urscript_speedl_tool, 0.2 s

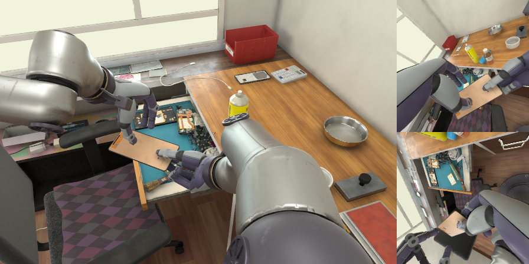R -84 475 444, -89 -1 45, 13 96 27, 0, tips 17 45 136, 23 59 137, 5 58 137, -11 27 71. L -132 420 470, 1 100 -1, -45 0 -90, 40, tips 17 -23 137, 25 -79 138, 5 -79 138, -11 -31 88. Camera 825, -1 67 74, 100 1 0

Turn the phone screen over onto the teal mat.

speedl(in_tool([-0.002, -0.002, 0.001, -0.02, -0.03, -1.26]), a=5) # right
rq_move(255) # right
set_thumb([0.000, 0.000, 0.000]) # right
set_index([0.000, 0.000, 0.000]) # right
set_middle([0.000, 0.000, 0.000]) # right
set_ring([0.000, 0.000, 0.000]) # right
speedl(in_tool([-0.006, 0.000, -0.006, 0.03, 0.11, 0.00]), a=5) # left
rq_move(190) # left
set_thumb([0.000, -0.024, 0.000]) # left
set_index([0.001, 0.007, 0.000]) # left
set_middle([0.000, 0.007, 0.000]) # left
set_ring([0.000, 0.000, 0.000]) # left
